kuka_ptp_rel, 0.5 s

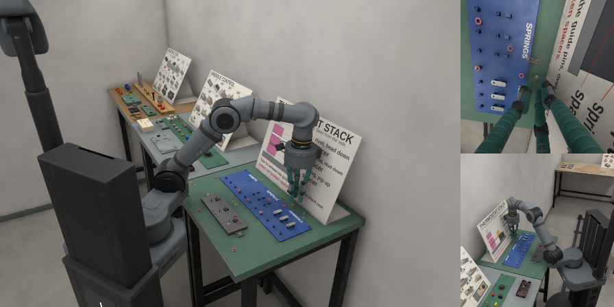R joints -7 70 33 66 -30 98 -24, 408 -353 39, 0 0 -100, 93 36 0, 19. Torso joints 585. Base. Camera -506 -617 713, 76 43 -48, 49 -87 -1

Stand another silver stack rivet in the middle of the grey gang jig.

PTP_REL {A1 -1.35, A2 0.92, A3 -0.15, A4 1.94, A5 1.02, A6 -2.30, A7 -3.11}
